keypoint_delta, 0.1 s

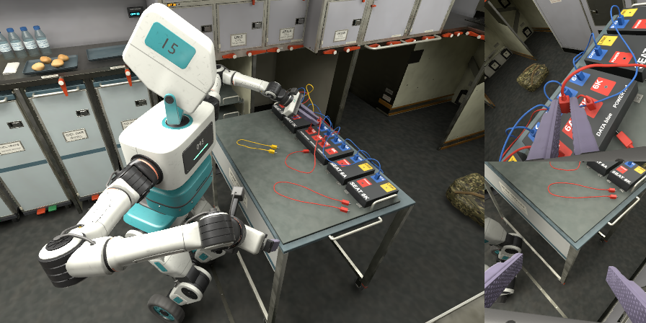R 35 662 485, 30 78 55, 88 0 -48, 128. L 363 759 1213, 83 55 -11, -34 33 -88, 15. Base. Camera 1728, 1 64 77, 100 -1 0

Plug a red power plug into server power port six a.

R500500500 L508524512508491512492510490
